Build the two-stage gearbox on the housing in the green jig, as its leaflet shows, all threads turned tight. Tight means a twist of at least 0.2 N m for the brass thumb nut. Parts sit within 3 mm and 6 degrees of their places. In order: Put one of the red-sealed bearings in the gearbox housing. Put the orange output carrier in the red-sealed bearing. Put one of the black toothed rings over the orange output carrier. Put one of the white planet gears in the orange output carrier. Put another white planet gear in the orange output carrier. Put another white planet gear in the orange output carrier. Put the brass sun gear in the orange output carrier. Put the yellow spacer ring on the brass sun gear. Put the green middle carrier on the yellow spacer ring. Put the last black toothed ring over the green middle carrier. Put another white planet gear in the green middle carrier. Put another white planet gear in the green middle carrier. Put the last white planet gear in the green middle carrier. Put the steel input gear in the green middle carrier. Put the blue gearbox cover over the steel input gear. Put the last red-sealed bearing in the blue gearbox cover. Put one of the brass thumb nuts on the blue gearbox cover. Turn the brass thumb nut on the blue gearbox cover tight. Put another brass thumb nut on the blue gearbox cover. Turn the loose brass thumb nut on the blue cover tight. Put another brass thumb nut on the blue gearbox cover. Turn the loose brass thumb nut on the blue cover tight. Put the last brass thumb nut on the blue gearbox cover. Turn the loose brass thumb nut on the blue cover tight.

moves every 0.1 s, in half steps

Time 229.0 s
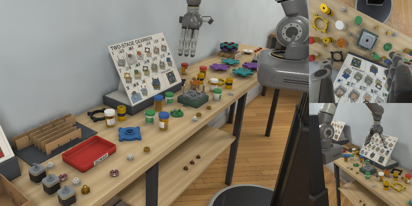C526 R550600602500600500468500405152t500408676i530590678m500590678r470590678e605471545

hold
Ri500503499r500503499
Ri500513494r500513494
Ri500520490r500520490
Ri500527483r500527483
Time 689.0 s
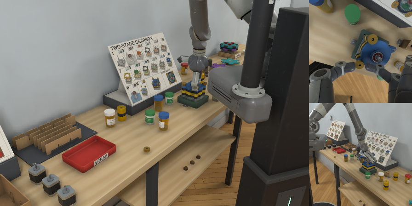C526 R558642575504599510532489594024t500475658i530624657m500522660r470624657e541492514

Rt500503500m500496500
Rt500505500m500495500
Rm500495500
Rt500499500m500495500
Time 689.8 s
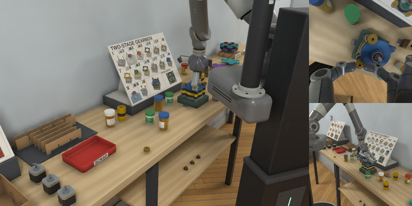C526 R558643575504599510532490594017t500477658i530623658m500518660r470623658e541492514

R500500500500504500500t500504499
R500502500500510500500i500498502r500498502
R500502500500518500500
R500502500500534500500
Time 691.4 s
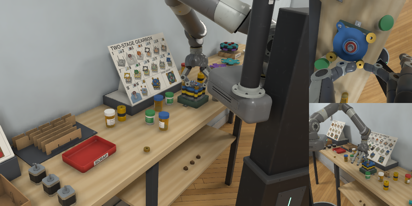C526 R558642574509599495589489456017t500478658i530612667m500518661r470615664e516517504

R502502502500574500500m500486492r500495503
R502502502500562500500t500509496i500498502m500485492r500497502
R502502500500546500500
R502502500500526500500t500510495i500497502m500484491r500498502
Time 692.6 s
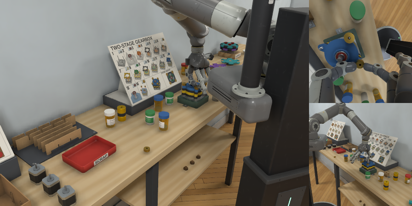C526 R558642574505599491547490412016t500478658i530605671m500518661r470605671e513525504

Rt500514493i500498501m500477486r500497501
hold
R500500500500500500500t500515492i500498501m500476485r500498501
Ri500498501m500475484r500498501
hold
Rt500516491i500498501m500474483r500498502
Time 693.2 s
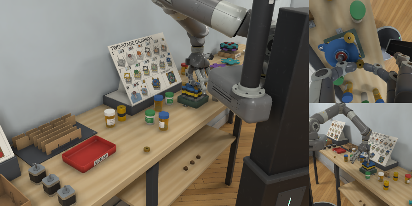C526 R558642574505600492547490412016t500478658i530601673m500518661r470601673e513525504

Rt500515492i500498501m500476485r500498501
Rt500507497i500499500m500488494r500499500
Rt500499500i500501500m500500501r500501499
Rt500498500m500502500
Rt500496500m500503500
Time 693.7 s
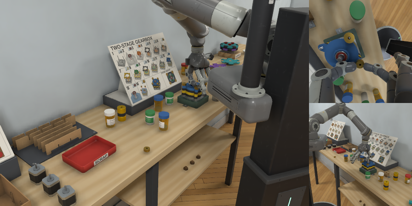C526 R558642574505599491547490412018t500477658i530602673m500518661r470601673e513525504

Rt500495500m500505500
Rt500498500i500507495m500505500r500508496
Ri500515491r500516491
Ri500516489m500501499r500517489
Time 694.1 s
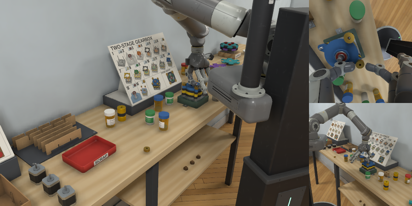C526 R558642574505599491547490412026t500474658i530613667m500523661r470613666e513526504

Ri500514490r500513490
Ri500505496r500505495
Ri500505496r500508493
Ri500505496r500509492
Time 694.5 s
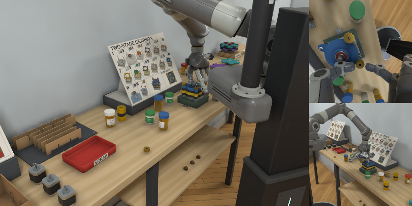C526 R558642574505599491547490412025t500474658i530621660m500523660r470620661e513526504

Ri500504496r500508493
Rr500504497e509484506
R502500500498502500500i500504496e524460518
Ri500503497e533450522
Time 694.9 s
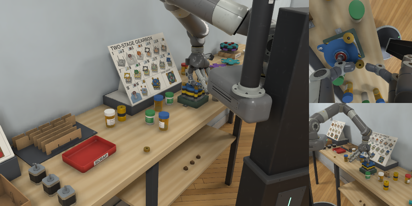C526 R558642574505599490546489412025t500474658i530621660m500523660r470625657e515521506

R500500502500500500500e534450520
Re536452518
Ri500503497e536456518
Re536458518
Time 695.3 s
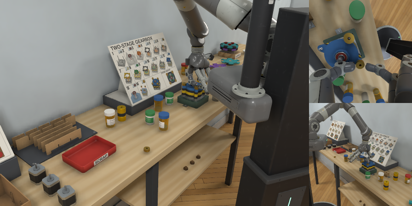C526 R558642574505599491546489412025t500474658i530620661m500523660r470625656e523511511

Ri500503497e538460519
Ri500503497e538464519
Ri500503497e538468517
Ri500503497e538470517
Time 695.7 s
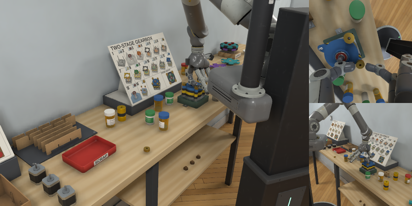C526 R558643574505599491546489412025t500474658i530617663m500523660r470625656e531503515

Ri500503497e538472517
Re538474517
Ri500505496e538476517
R497490492500498500500m500501500e529474503
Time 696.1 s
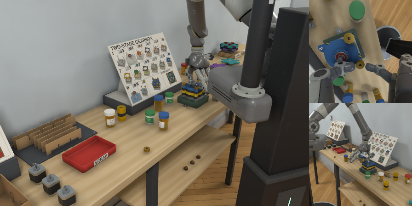C526 R558642574505599491546489412025t500474658i530617663m500523660r470625656e540497519

R490474479500492500500i500506495
R474470456500484500500i500505496
R456476427502474500500i500504496
R444484407502464500500
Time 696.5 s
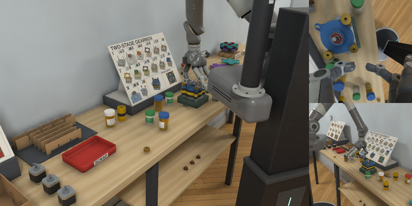C526 R551637562506600493560491420026t500474658i530623659m500524660r470625656e542490510

R436492398500460498500
R434498394499458496500
R434502394500458498500
R435500392500460498500
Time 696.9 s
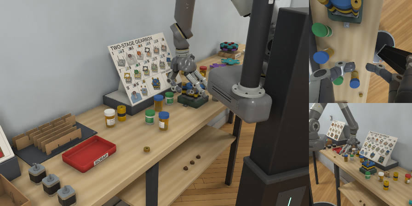C526 R536636538510599496582490443026t500474658i530624657m500524660r470625656e541484492

R435500392499458496500
R433500392499458496500
R433500392497460496500
R436500394497460496500
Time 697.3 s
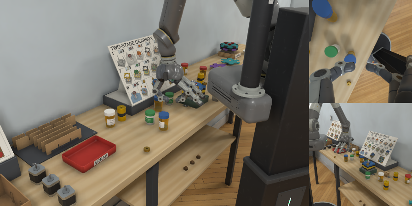C526 R522636514514599499595487472026t500474658i530624657m500524660r470625656e539482475

R436500394497458496500
R433502392497458496500
R433502392497460496500
R436514398497460496500
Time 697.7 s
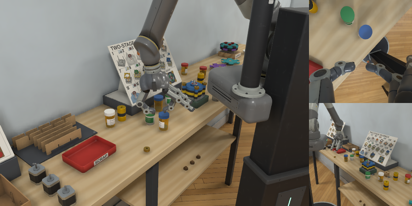C526 R508637490516599503599483504026t500474658i530624657m500524660r470625656e538484459

R439534401497462494500
R450558418497470496500e456548470
R465578445498478498500e446558486
R483578473496488501500e448556495
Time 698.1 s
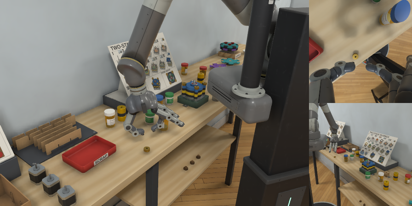C526 R498651475519598506595480525026t500474658i530624657m500524660r470625656e529494450

R494564489e460544503
R498540498498500502500
R500516502
hold
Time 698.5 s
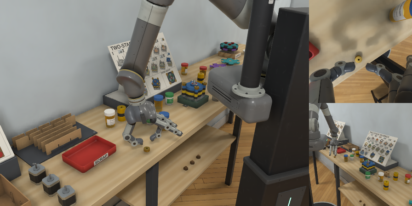C526 R497658474519598505595481526026t500474658i530624657m500524660r470625656e523501450

hold
hold
hold
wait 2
R500514500500498500500
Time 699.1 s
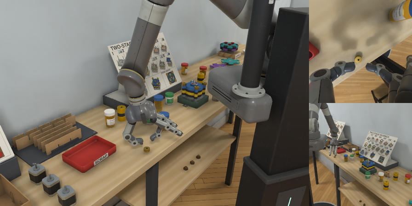C526 R497658474518598505595481526026t500474658i530624657m500524660r470625656e523501451

R502526500
R502532500500498500500
R500530500500498500500
R500524500
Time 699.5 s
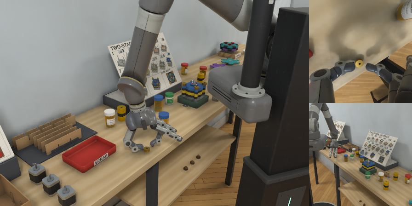C526 R498664474519598505594481527026t500474658i530624657m500524660r470625656e519506451

R500516500
R500508502
R500502500
hold
hold
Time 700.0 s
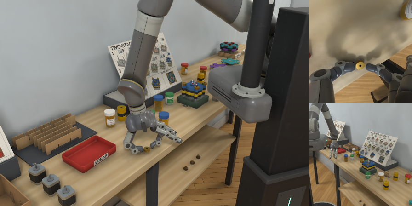C526 R498667474518598505594481527026t500474658i530624657m500524660r470625656e518508451

hold
Rt500505500m500495500
hold
Rm500495500
Rt500504500m500495500
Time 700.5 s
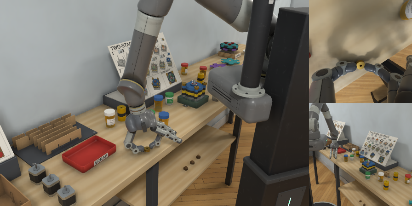C526 R498667474518598505594481527019t500478658i530624657m500520660r470625656e518508451

Rt500499499m500497499r500499501
Rt500501498i500495504m500495497r500495505
R500498500i500493506r500493506
R500494500t500503499i500493506m500495498r500493506
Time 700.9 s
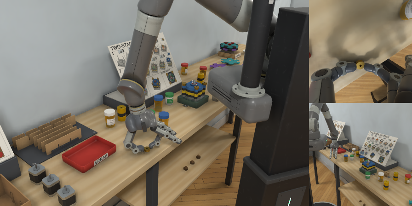C526 R498666474518598505594481527018t500478658i530622659m500519660r470623659e518507451

R500492502t500504499i500492506m500494498r500493505
R500490502t500504498i500492506r500492506
R500490500t500505498i500492505m500492497r500492506
Ri500492505m500492496r500492505
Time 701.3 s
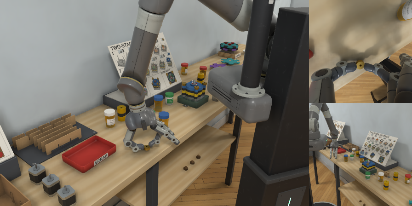C526 R497664474518598505594481527017t500478658i530611667m500519660r470612667e519506451

Ri500492505m500491496r500492505
Ri500492505r500493504
Ri500492505r500493504
R502486502t500506497i500493504r500494503
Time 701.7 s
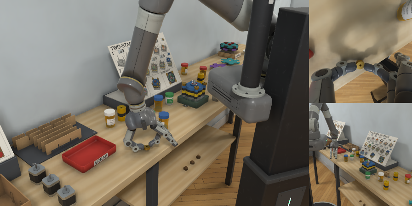C526 R498664474518598505594481527017t500478658i530601673m500518661r470603673e519506451

R502464500
R500438500r500496502
R502418502r500496502
R506408511
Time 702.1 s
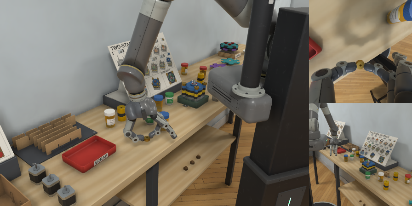C526 R498652474518598505594481527017t500478658i530597676m500518661r470598675e527496450

R513408524
R521418545500498498500
R530436564
R537458579
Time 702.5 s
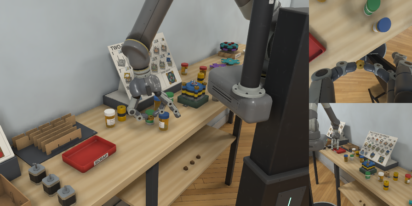C526 R502634483518598505594482528017t500478658i530597676m500518661r470596676e539484455

R541478588502498498500
R541492592
R543498592
R543500592502498498500
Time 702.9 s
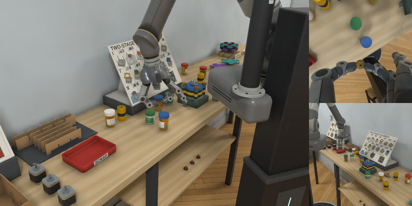C526 R510631501518598506594481529017t500478658i530597676m500518661r470596676e541481465

R543500592
R541500592
R541498590502498498500
R543498590
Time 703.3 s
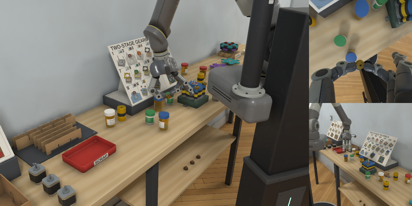C526 R520631524520598506593479531017t500478658i530597676m500518661r470596676e540481476

R543500590
R543500592502500500500
R541500592502498500500
R541498592502498500500
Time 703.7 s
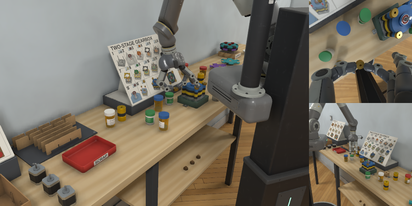C526 R530631544520598507593479531017t500478658i530597676m500518661r470596676e540483488

R543498592
R543500592502498500500
R543500590
R543500590502498498500
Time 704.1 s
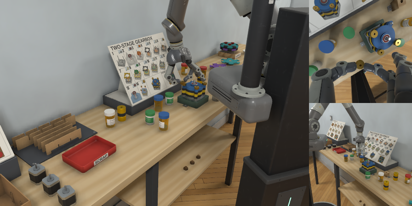C526 R538631562520598507592479532017t500478658i530597676m500518661r470596676e541486501

R541500592
R541500592e515518558
R543500590502498500500e519518559
R542500586
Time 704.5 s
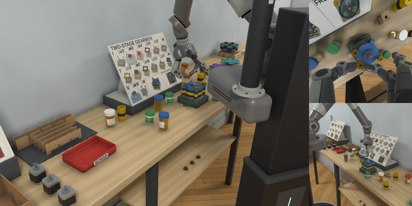C526 R548631585521597508591477534017t500478658i530597676m500518661r470596676e544490514

R538504583
R531510568502498500500
R523514547
R513512526
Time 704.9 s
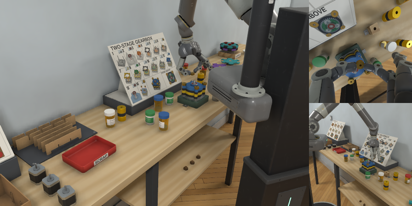C526 R555633600522597508591477535017t500478658i530597676m500518661r470596676e546496525

R504504509
R500500502
R500498500502500500500
hold
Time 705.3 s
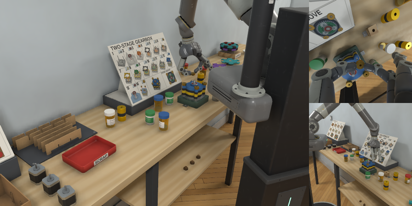C526 R556634601522597509591477534017t500478658i530597676m500518661r470596676e546497526

hold
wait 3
R500502500
R500508498
R498510498
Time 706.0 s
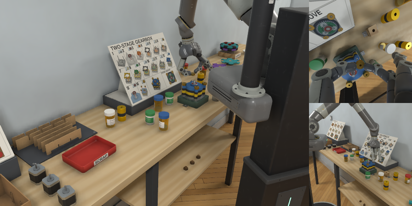C526 R556635601522597509591476534017t500478658i530597676m500518661r470596676e546497526

R498510498
R500510498500500502500
R502512500
R500512500
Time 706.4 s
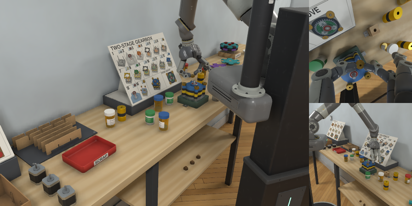C526 R556637601521597509591477534017t500478658i530597676m500518661r470596676e546498527

R498512500
R500510500
R500510500
R500510500
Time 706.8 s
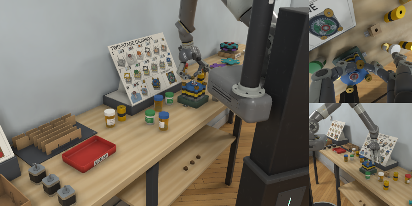C526 R556640601521597509591477534017t500478658i530597676m500518661r470596676e545500528

R500510500
R502510500
R502508500
R500500500t500505499i500499500m500490495r500499500
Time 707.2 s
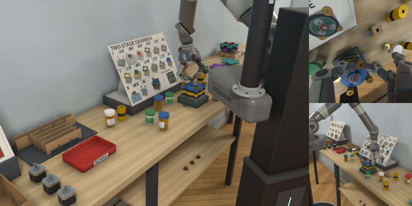C526 R555642601521597509591477534017t500478658i530597676m500519661r470596676e545501529

hold
hold
Rt500505498i500499500m500490494
hold
hold
R502500500
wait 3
R502500500500512500500m500488493
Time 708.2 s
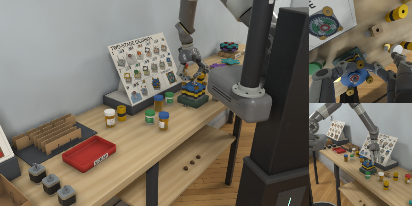C526 R555641601521597509591477534017t500479658i530595676m500519661r470595676e545501529

R502500500500526500500t500506498
R500502500500546498500
R502502502500566498500
R502502502500582500500
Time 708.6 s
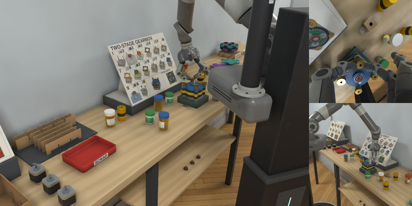C526 R555641601523597501597477502016t500479658i530595676m500518661r470595676e541505529

R502502502502594500500
R502502502500598500500
R504502501500598500500
R504502501500598498500
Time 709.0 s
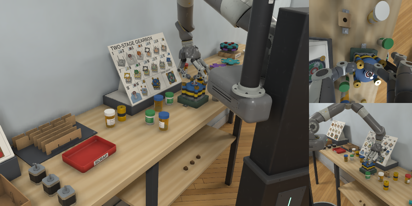C526 R556641601519597488579477443016t500479658i530595676m500518661r470595676e538513533

R504502501500596498500
R504502499500580500500
R504502499500560500500
R504502499500532500500
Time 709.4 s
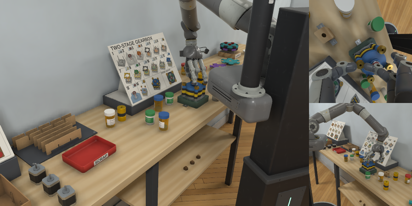C526 R556641601507597478524477406016t500479658i530595676m500518661r470595676e537518536

R502502500498510500500
hold
hold
R500500500500500500500
hold
